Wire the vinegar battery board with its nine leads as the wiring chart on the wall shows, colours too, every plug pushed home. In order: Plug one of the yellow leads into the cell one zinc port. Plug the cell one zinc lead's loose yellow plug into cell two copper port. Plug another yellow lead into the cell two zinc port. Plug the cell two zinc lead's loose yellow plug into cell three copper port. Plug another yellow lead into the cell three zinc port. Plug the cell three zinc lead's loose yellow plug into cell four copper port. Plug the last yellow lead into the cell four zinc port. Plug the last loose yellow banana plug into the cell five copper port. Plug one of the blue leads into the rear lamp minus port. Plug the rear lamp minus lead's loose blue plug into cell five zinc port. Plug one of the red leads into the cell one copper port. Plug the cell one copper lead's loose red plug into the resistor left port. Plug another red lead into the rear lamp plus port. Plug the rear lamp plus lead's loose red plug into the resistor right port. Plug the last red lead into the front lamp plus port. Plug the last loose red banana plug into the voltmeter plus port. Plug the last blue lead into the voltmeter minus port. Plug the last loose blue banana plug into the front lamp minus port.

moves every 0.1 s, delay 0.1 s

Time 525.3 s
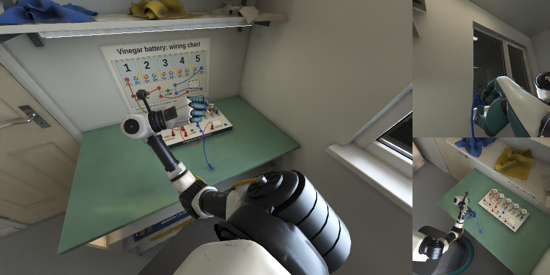C546 R501565347580532550554424464002t517534607i518557608m506545564r490542557l478542551e494622294 E455545

hold
hold
hold
hold
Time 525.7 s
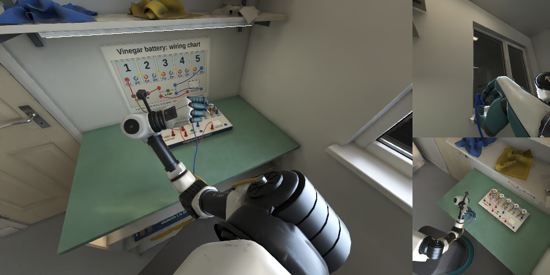C546 R501565347580532550554424464002t517534607i518557608m506545564r490542557l478542551e494622294 E455545

hold
hold
hold
hold
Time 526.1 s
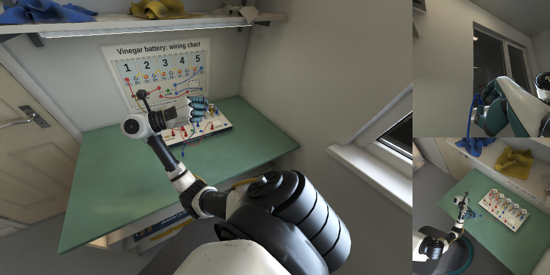C546 R501565347580532550554424464002t517534607i518557608m506545564r490542557l478542551e494622294 E455545

hold
hold
hold
hold
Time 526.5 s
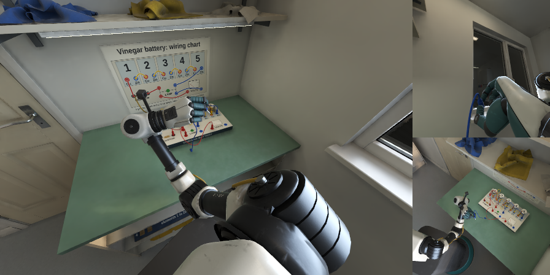C546 R501565347580532550554424464002t517534607i518557608m506545564r490542557l478542551e494622294 E455545

hold
hold
hold
hold
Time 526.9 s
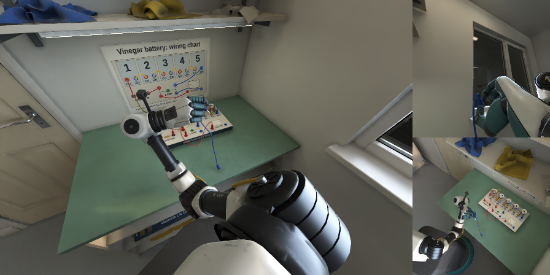C546 R501565347580532550554424464002t517534607i518557608m506545564r490542557l478542551e494622294 E455545

hold
hold
hold
hold
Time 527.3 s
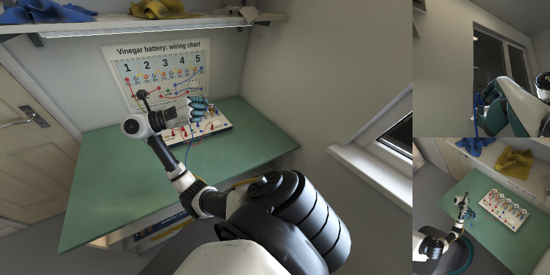C546 R501565347580532550554424464002t517534607i518557608m506545564r490542557l478542551e494622294 E455545

hold
hold
hold
hold
